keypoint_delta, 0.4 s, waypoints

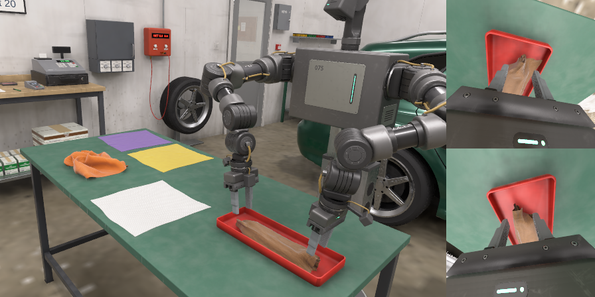R 86 515 984, 9 99 -12, 72 2 69, 50. L 274 515 788, -12 99 10, -72 -2 -69, 50. Base. Camera 1389, 2 31 95, 100 -5 0

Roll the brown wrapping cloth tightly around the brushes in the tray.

R509464514501494483501501483 L514464510482493501482501501 B500500500
